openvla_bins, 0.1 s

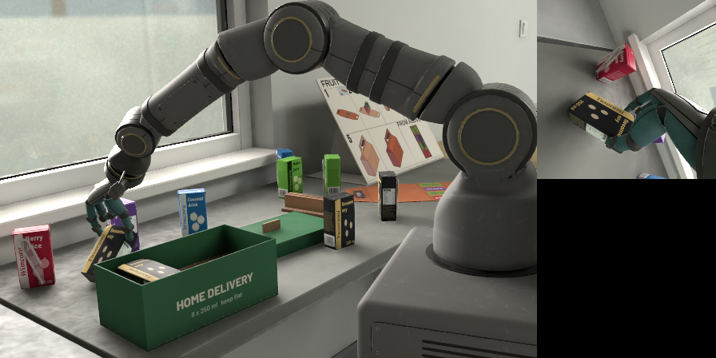R -269 93 1104, 16 88 44, -89 -6 45, 33, tips 13 8 105, 13 70 105, 5 37 53. Base. Camera 408, -4 -97 -23

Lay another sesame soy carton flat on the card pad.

138 115 120 122 109 125 58 128 128 128 128 128 128 128 128 128 128 128 128
